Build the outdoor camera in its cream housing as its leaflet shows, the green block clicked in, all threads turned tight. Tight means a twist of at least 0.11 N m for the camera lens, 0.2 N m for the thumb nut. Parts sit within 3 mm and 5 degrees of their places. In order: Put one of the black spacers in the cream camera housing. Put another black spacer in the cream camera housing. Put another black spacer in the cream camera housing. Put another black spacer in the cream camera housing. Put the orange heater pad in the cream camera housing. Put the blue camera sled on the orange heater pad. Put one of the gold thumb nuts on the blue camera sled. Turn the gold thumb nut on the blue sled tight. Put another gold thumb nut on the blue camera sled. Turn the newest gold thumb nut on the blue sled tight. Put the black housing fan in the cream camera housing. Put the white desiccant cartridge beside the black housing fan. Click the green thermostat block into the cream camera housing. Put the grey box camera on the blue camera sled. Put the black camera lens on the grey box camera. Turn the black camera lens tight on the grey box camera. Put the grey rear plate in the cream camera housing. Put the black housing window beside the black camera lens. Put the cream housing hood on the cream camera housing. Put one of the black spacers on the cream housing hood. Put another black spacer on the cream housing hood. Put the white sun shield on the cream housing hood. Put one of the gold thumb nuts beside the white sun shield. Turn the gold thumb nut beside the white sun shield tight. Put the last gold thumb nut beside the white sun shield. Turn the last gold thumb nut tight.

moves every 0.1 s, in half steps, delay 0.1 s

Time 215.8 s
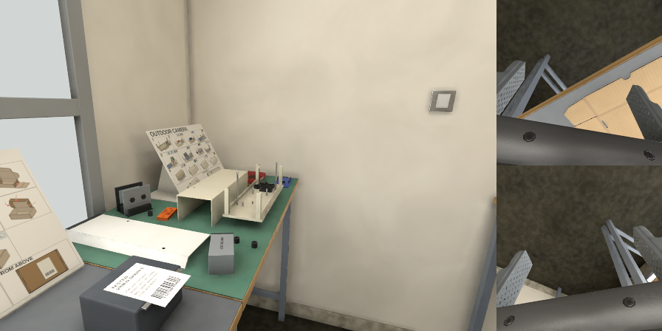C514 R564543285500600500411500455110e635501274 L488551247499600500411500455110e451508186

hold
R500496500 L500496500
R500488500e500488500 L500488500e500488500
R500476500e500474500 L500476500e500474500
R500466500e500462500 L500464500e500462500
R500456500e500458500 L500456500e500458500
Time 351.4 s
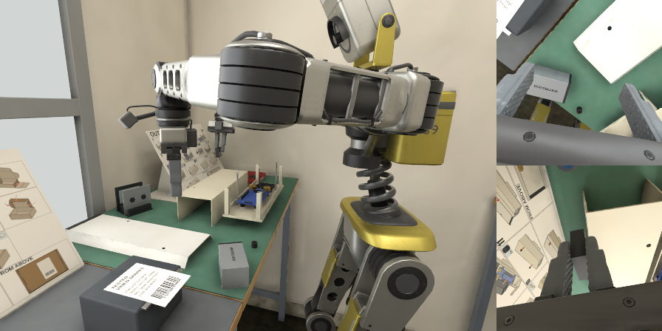C514 R470550528495597475598500481015e544507540 L462546382500600500475500597092e503497322

R585486423498432499500
R588498420498434499500
R588500420499434497500
R587502420499434497500
R587512420498432499500
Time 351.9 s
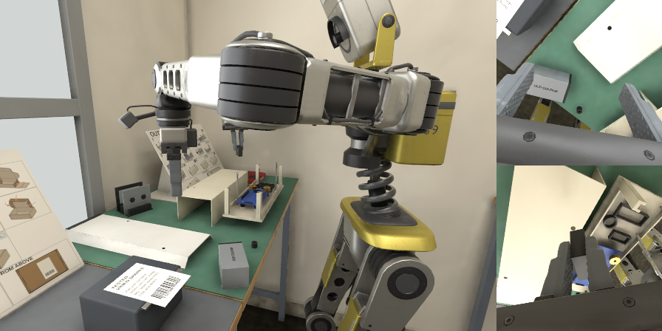C514 R492547508510597477591500540015e554505543 L462546382500600500475500597092e503497322

R585526423498430499500
R573552436499430497500
R560576447499430497500
R545590461498434499500
R533588473498444499500e485520494
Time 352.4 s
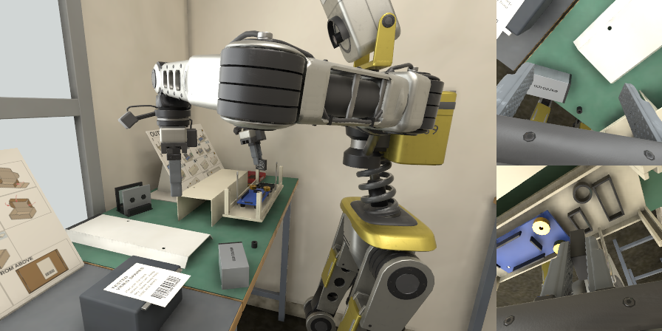C514 R511560491523597488550499587015e555508544 L462546382500600500475500597092e503497322

R520568484500466500500e489514495
R508544492500486500500
R502524496
hold
R499500502
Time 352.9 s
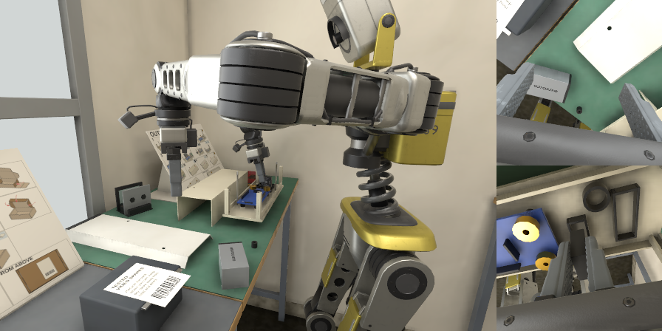C514 R515573488525596492530500595015e553512542 L462546382500600500475500597092e503497322

hold
R500500500
R499510502499498502500
R499520502499496502500
R501524503
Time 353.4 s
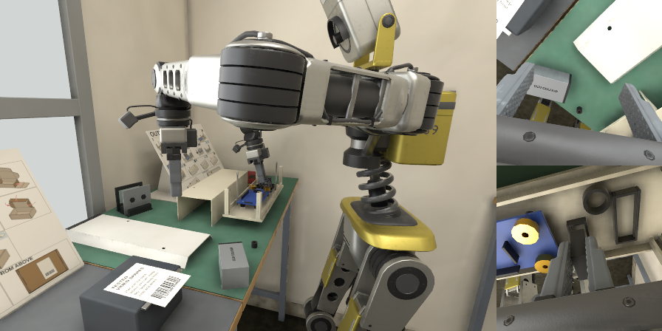C514 R515574489525597492529500596015e553512542 L462546382500600500475500597092e503497322

R499522502
hold
R500504500
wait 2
R500502500502500501510
R500502500502500501509
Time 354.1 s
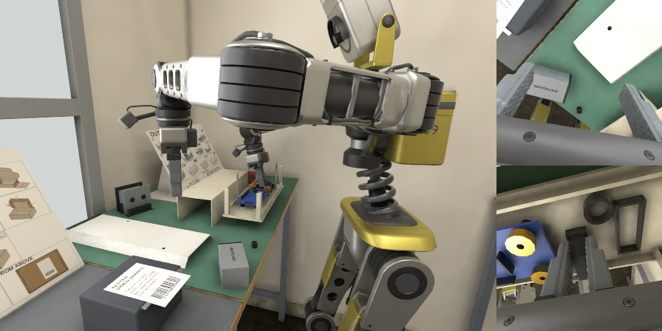C514 R515578489525597492528500596015e553514542 L462546382500600500474500597092e503497322

R500500500500500500500
hold
R500490500
R500474500
R500454500
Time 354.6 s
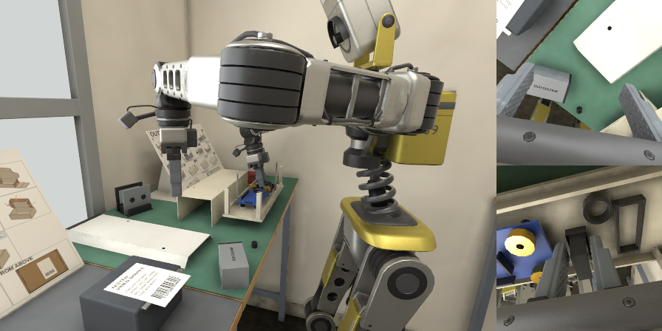C514 R515577489525597493529500596024e553514542 L462546382500600500475500597092e503497322

R500438500
R493428512501504503513
R481426535501508503500
R467444562502514505500
R453472584503520508500
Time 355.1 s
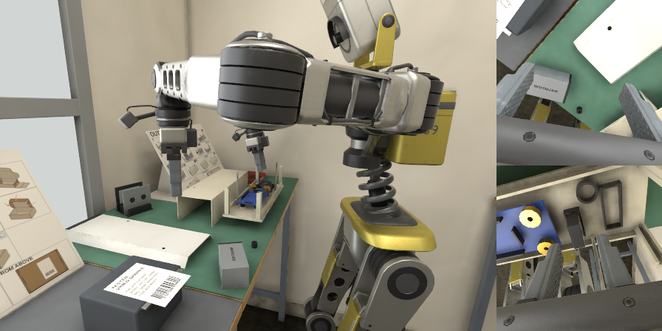C514 R513561492523597493531500595037e555509544 L462546382500600500475500597092e503497322

R445494598505522509500
R443502604505522509500
R443502604504522510500
R443502604506522511500
R442502601507522509500
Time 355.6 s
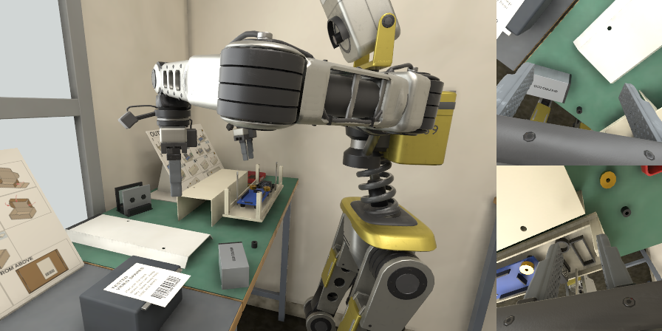C514 R499557517514599492549500587037e560506545 L462546382500600500475500597092e503497322

R442502601507520509500
R442508601509522510500
R442520601509522510500
R447536593509522508500e462504488
R455552579509520508500
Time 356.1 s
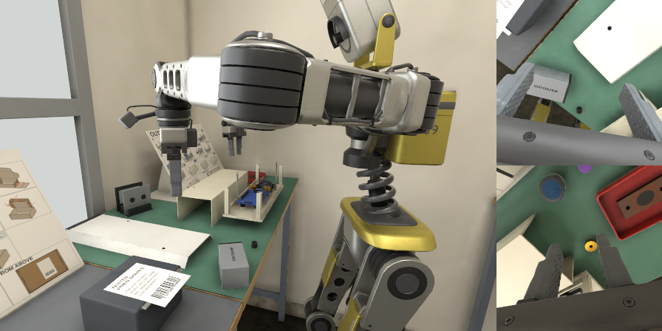C514 R484559544504600496566501576037e554507543 L462546382500600500475500597092e503497322

R468554556508514508500
R484550528
R493534506502502501500
R498514499
hold
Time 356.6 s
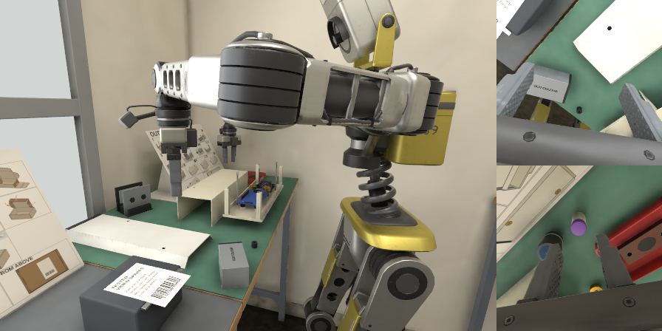C514 R477571556500600500573500568037e547510541 L462546382500600500474500597092e503497322

hold
R500512500
R499526502
R499540502
R497548501
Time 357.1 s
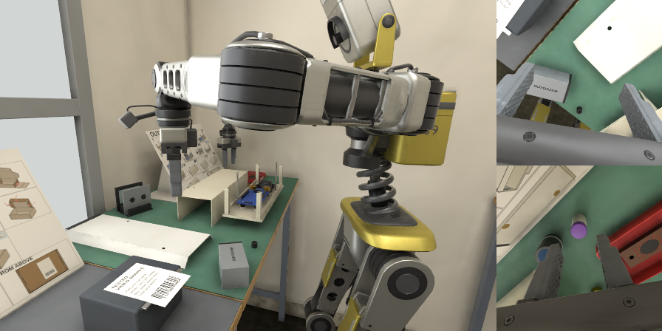C514 R477574556500600500573500568037e547511541 L462546382500600500475500597092e503497322

R498548499
R500542500
R502534501
R500524500
R500514500
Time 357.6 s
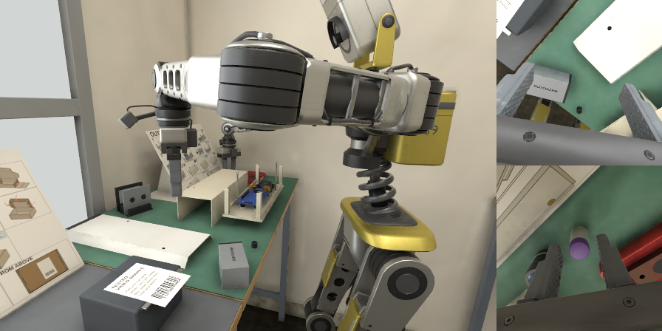C514 R477585557500600500573500568037e545515539 L462546382500600500475500597092e503497322

hold
hold
R500498500502500501479
hold
hold
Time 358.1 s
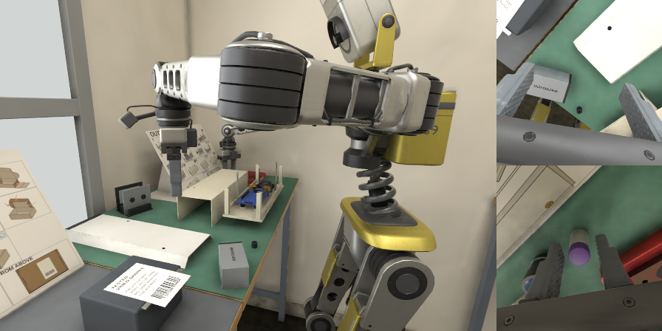C514 R477587556500600500573500568035e545516539 L462546382500600500475500597092e503497322

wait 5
R499500502
hold
hold
hold
R500486500
R502470496
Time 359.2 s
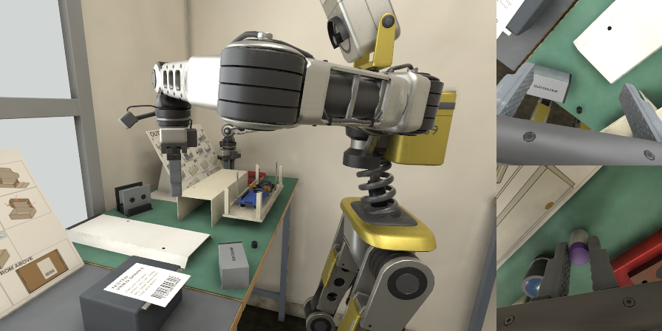C514 R477587557500600501573500568020e545516539 L462546382500600500475500597092e503497322

R510448482
R519434467
R525422456498500499500
R528416449
R530412445
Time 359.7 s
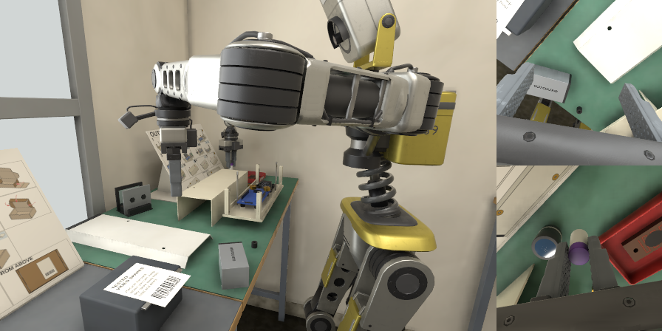C514 R480573551499600501573500568020e552510542 L462546382500600500475500597092e503497322

R531416442
R536436431
R543458419
R549480410
R551494406498502499500
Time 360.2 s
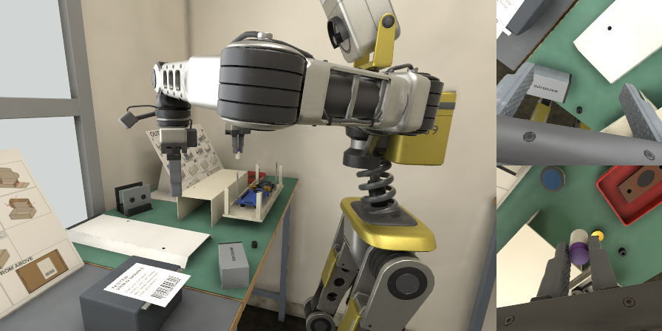C514 R490554534499600501573500568020e561505545 L462546382500600500475500597092e503497322

R550508404
R549518406
R546536413
R542554422
R535562432
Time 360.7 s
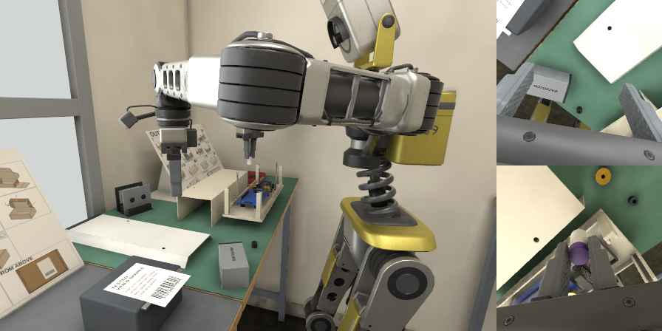C514 R503557509499600501574500567020e565505546 L462546382500600500475500597092e503497322

R531558442
R518546464
R506534485
R502520496
hold
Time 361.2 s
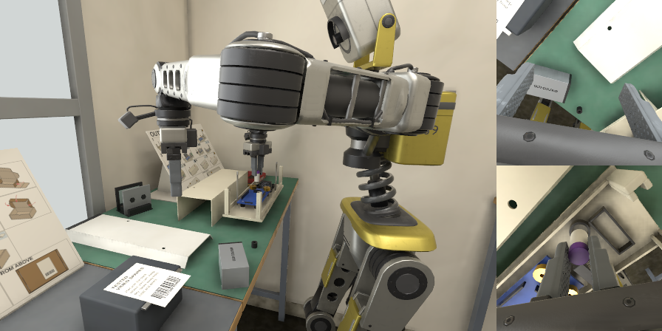C514 R509570497500600500574500567020e563509545 L462546382500600500475500597092e503497322

hold
hold
R501510503
R502520501501498498500
R502526501
R500524500e496498500
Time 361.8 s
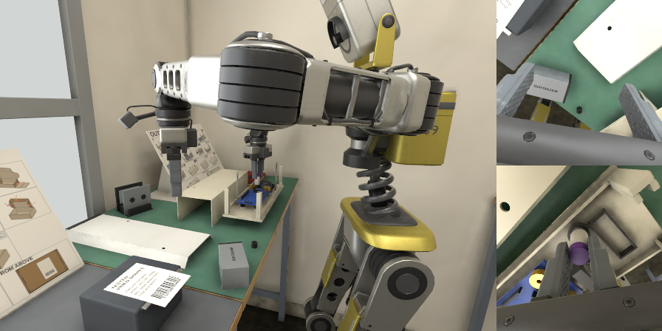C514 R509573497500600500573500568020e562510545 L462546382500600500475500597092e503497322

hold
R500504500
hold
hold
R500500500498500499510
R500500500498500499509
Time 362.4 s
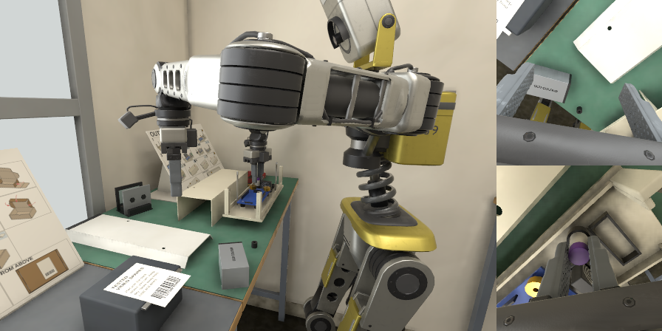C514 R509576497500600500573500568020e562509545 L462546382500600500474500597092e503497322

hold
hold
R500498500
R500484500
R500464500
R500442500
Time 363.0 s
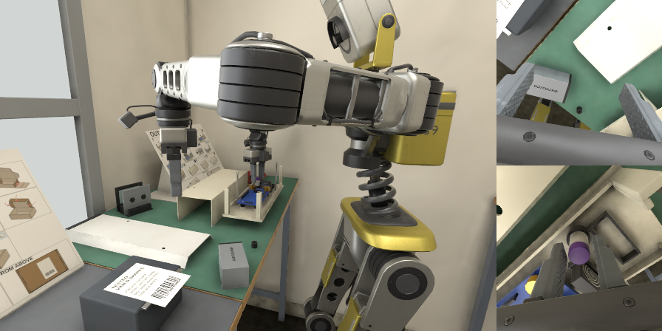C514 R509575497501600499573500568029e562509545 L462546382500600500475500597092e503497322

R498426504502500501507
R489420526507498505500
R477426553509496508500
R465454583512492514500
R456484603514490517500
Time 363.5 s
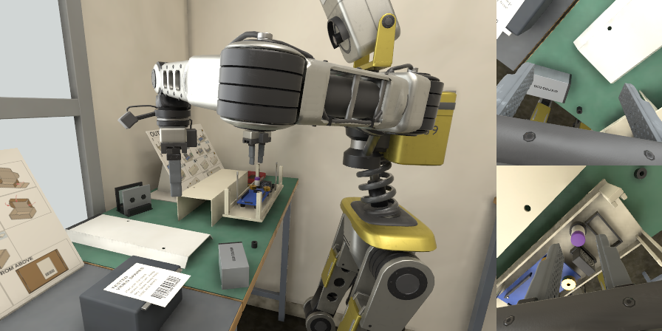C514 R507557503497600503572500569036e565505546 L462546382500600500475500597092e503497322

R454500613516490518500
R453500615518490519500
R454500613518490519500
R452498612518490519500
R452498612517490520500
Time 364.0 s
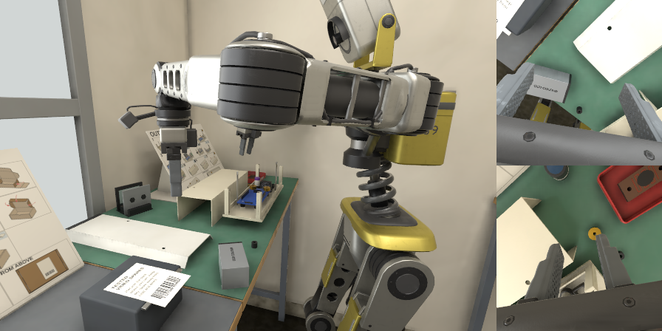C514 R495555531481597516566500575036e574502547 L462546382500600500475500597092e503497322

R451498614516490520500
R452500612516490520500
R450500611517490522500
R451508610517488522500
R453518606517488522500
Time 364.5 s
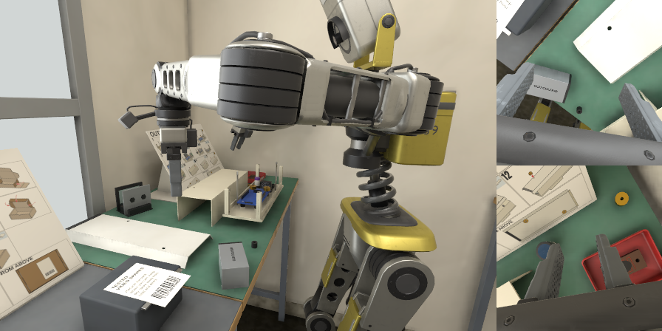C514 R483554561462589527559500581036e575502547 L462546382500600500475500597092e503497322

R457542597514490523500
R461564586514490523500
R468576571513490521500
R472576555512490518500
R483562530507494514500e471520496
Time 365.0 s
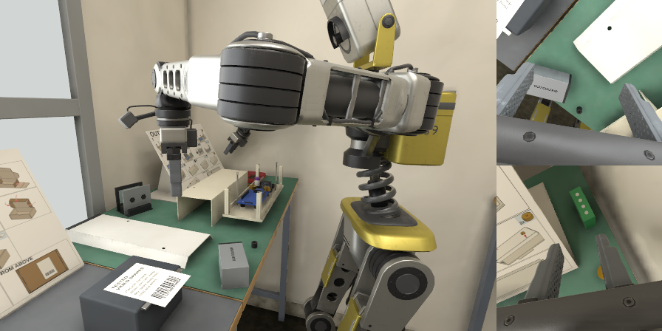C514 R472566586443576533550500586036e570506547 L462546382500600500475500597092e503497322

R493546510
R497524501
hold
R499502497
hold
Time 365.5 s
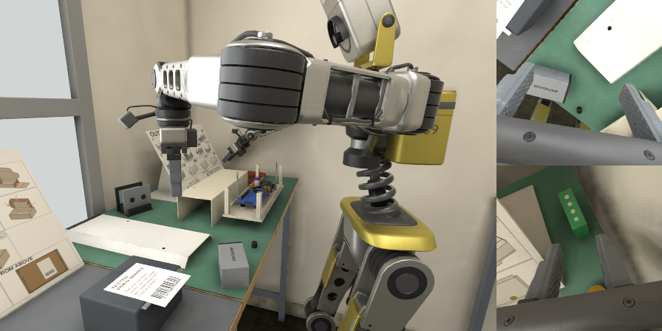C514 R470576590438571534548500588036e566510546 L462546382500600500475500597092e503497322

R498502499e502510501
R492508503
R486516507
R477526512
R473536517500498500500
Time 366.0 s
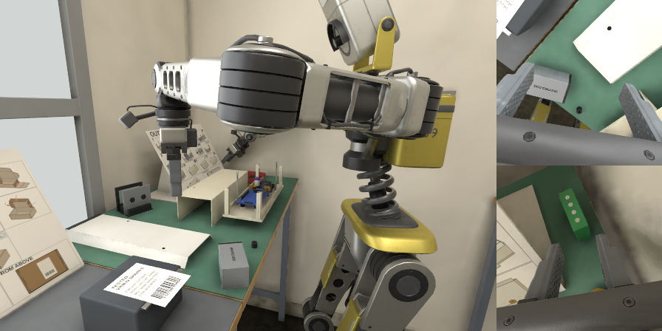C514 R468578591438571534548500588036e564512545 L462545382500600500475500597092e503498322

R470536515
R474532515
R480524511
R485518509
R491510505
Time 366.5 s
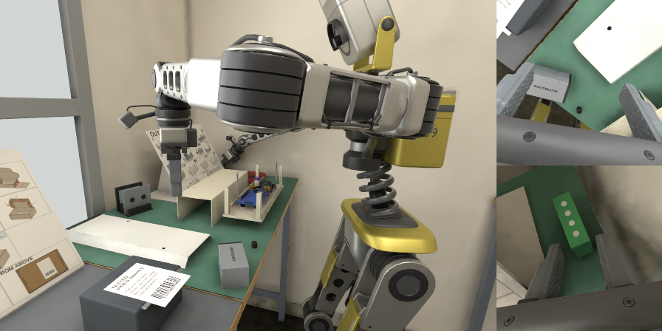C514 R462586594438571533547500588036e553520541 L462546382500600500475500597092e503498322

hold
hold
R500500500500500500474
hold
hold
